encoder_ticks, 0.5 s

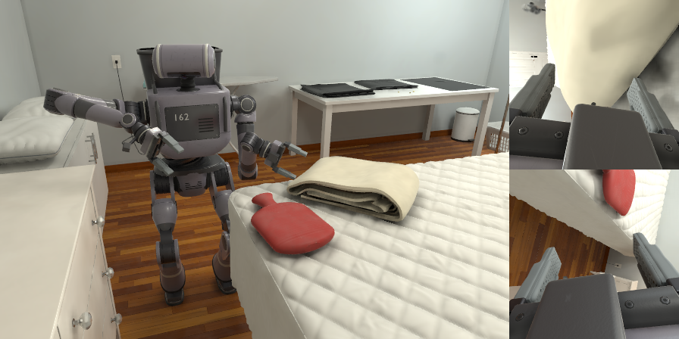R joints 126 54 -123 125 -114 25 137, 481 -118 968, 60 60 -53, 38 37 85, 94. L joints 17 -3 -12 122 -59 -93 -51, 462 348 888, 52 77 -37, -18 -32 -93, 94. Torso joints 259. Camera 1703 -198 1418, -89 27 -38, 29 96 -1
3478,2664,646,3466,751,2327,3602,94,2239,2017,1915,3436,1376,987,1471,94,259

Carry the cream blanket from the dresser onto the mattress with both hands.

3478,2663,646,3465,751,2327,3602,94,2284,2042,1964,3373,1423,1032,1479,94,259
